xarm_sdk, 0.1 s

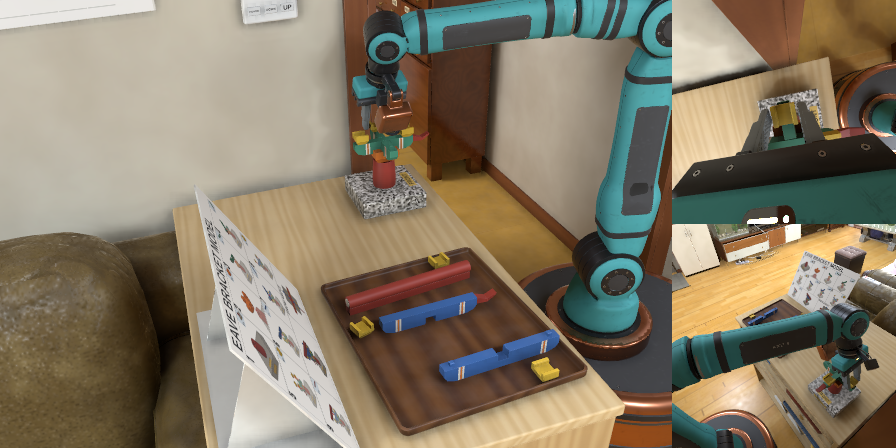R 568 -245 175, -1 -34 -94, -100 4 0, 37. Camera 1067 1052 764, -24 -82 -53, -95 32 -6
arm.set_servo_cartesian([568.2, -244.7, 174.6, -180.0, -19.8, -92.5])
arm.set_gripper_position(288)

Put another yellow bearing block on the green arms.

arm.set_servo_cartesian([568.3, -245.2, 174.5, -180.0, -19.8, -92.9])
arm.set_gripper_position(343)
